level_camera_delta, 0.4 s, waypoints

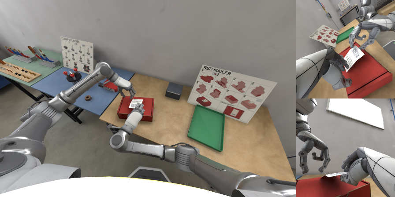R -68 546 381, 10 47 87, 62 -72 32, 18, tips 16 34 134, 25 67 135, 7 68 135, -11 43 72. L -143 545 476, 2 100 0, -99 2 10, 33, tips 14 -26 134, 26 -75 135, 7 -75 136, -11 -44 72. Base. Head 6 50. Camera 670, 0 77 64, 100 0 0

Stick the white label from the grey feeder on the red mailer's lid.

R499508499502500501501t500500500i500500500m500500500r500501500 L554508494500500500499t500500500i500499500m500499500r500500500 B500500500
